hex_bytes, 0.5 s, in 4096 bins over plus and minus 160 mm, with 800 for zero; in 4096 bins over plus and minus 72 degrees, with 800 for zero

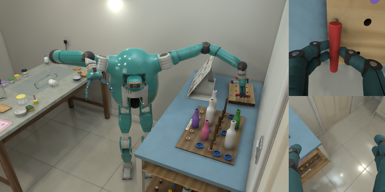R -255 688 1177, 31 64 -70, -91 0 -41, 126, tips 0 -75 146, 12 74 147, -12 74 147. L 730 956 1597, 20 98 -6, 30 -1 95, 11, tips 0 10 145, 12 -17 146, -12 -19 146. Base. Camera 1037, -1 51 86, 100 1 0

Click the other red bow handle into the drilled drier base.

800800800800800800000800800800800800800800800800800800800800800800C36800926831800722816800719814800800800
